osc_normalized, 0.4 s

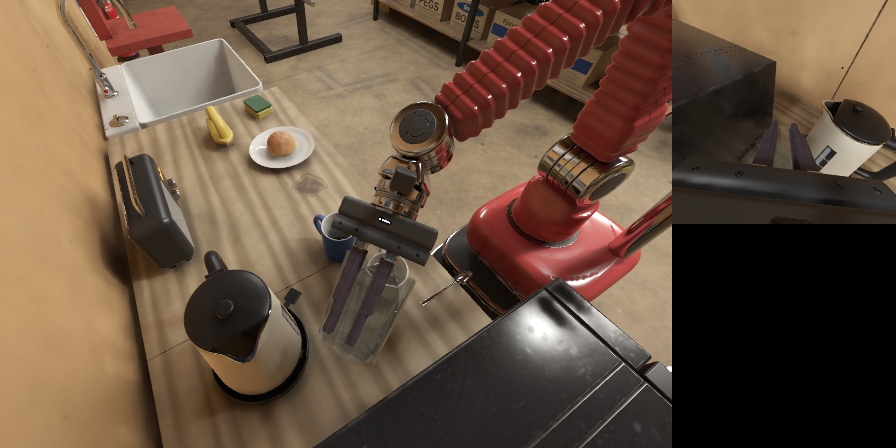R 658 53 209, 73 43 -53, 51 -86 0, 22. Camera 723 177 618, -28 -54 -79, -86 50 -4

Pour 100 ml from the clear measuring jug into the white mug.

[0.000, 0.000, 0.000, 0.000, 0.000, 0.000, 0.98]
